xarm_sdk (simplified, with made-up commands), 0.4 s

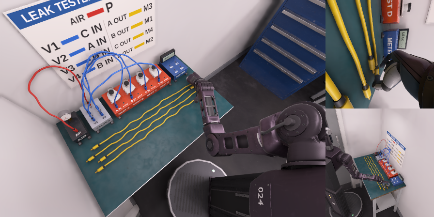R 241 -587 810, -34 -58 -74, 86 -51 0, 13, tips 14 22 91, 14 58 92, 6 36 62, -8 34 56, -18 33 50. Base. Camera 353 -13 1525, 5 -45 -89, -98 -19 4
arm.set_servo_cartesian([240.6, -586.5, 809.7, 179.7, 42.0, 59.1])
arm.set_gripper_position(134)
arm.move_thumb(13.8, 21.6, 90.7)
arm.move_index(14.2, 57.5, 91.6)
arm.move_middle(5.7, 36.3, 61.8)
arm.move_ring(-8.1, 33.7, 55.6)
arm.move_little(-17.6, 32.5, 49.8)
base.move(0.0, 0.0, 0.0)

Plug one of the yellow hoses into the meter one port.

arm.set_servo_cartesian([240.5, -586.6, 801.4, 179.7, 42.0, 58.7])
arm.set_gripper_position(124)
arm.move_thumb(14.6, 24.0, 90.5)
arm.move_index(14.0, 55.0, 91.5)
arm.move_middle(5.7, 36.3, 61.5)
arm.move_ring(-8.1, 33.8, 55.1)
arm.move_little(-17.4, 32.6, 49.8)
base.move(0.0, 0.2, 0.0)
